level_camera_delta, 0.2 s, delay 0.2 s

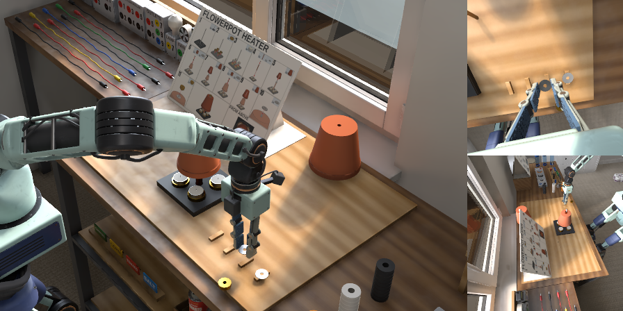R 31 1149 1121, 1 100 0, 70 0 -72, 29. Base. Camera 1217, 0 62 78, 100 0 0

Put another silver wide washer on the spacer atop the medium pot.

R475436556500500500490
